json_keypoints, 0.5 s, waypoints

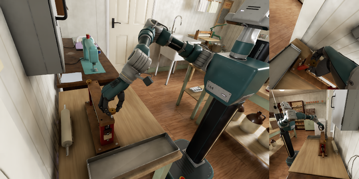R 639 -49 962, 0 1 -100, 100 5 0, 21, tips 15 29 124, 24 64 125, 6 67 125, -10 41 58, -21 41 53. Base. Camera 765 343 1339, -40 -74 -55, -90 42 10
{"arm": {"points": [639.2, -49.4, 1082.4, 618.4, -49.8, 962.4, 659.8, -47.6, 962.4], "thumb": [15.3, 29.0, 124.3], "index": [24.0, 64.4, 124.9], "middle": [5.7, 66.6, 125.2], "ring": [-9.7, 40.7, 58.1], "little": [-21.5, 40.8, 52.6]}, "base": [0.0, 0.0, 0.000]}

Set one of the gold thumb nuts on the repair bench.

{"arm": {"points": [563.3, -84.6, 1070.2, 550.0, -85.0, 950.2, 576.5, -83.9, 950.2], "thumb": [15.4, 46.0, 119.2], "index": [22.5, 56.7, 122.8], "middle": [6.0, 57.7, 122.0], "ring": [-10.2, 42.2, 56.3], "little": [-21.4, 41.6, 51.2]}, "base": [0.1, -0.2, 0.000]}
